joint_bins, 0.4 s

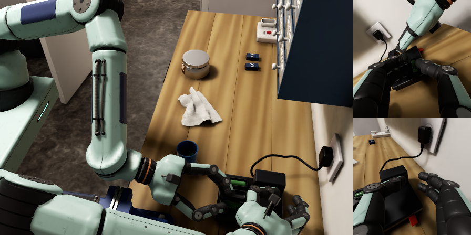R joints 14 70 13 44 24 58 -22, 905 -116 69, 45 78 -43, 85 -52 -5, 28, tips 0 -26 176, 15 24 178, -15 24 178. L joints -17 69 26 94 -161 82 164, 760 -136 76, 93 -1 -38, -18 -88 -43, 16, tips 0 20 177, 15 -18 178, -15 -18 178. Torso joints 531. Camera 727 -585 805, -11 69 -72, 99 15 -1

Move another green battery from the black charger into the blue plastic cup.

128 128 128 128 128 128 128 47 128 128 128 128 128 128 128 128 128 138 126 132 136 120 113 134 27 128 128 128 128 128 128 128 128 128 128
